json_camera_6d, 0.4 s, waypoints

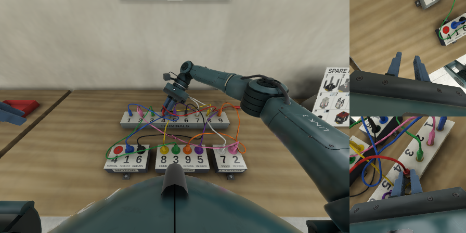R -45 -25 542, -51 84 17, -69 -52 50, 14. L -420 0 309, 22 48 85, 74 48 -47, 30. Base. Head 0 46. Camera 431, 0 -70 -72
{"right": {"position": [-0.045, -0.025, 0.542], "rotation": [-0.508, -0.134, -0.851, -0.693, -0.522, 0.497], "gripper": 0.014}, "left": {"position": [-0.420, 0.000, 0.309], "rotation": [0.633, -0.731, 0.253, 0.742, 0.482, -0.465], "gripper": 0.030}, "base": [0.000, 0.000, 0.000], "head": [0.000, 0.798]}

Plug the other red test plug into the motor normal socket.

{"right": {"position": [-0.044, -0.027, 0.540], "rotation": [-0.508, -0.135, -0.851, -0.693, -0.522, 0.497], "gripper": 0.031}, "left": {"position": [-0.419, 0.001, 0.309], "rotation": [0.633, -0.731, 0.254, 0.743, 0.482, -0.465], "gripper": 0.030}, "base": [0.000, 0.000, 0.000], "head": [0.002, 0.797]}
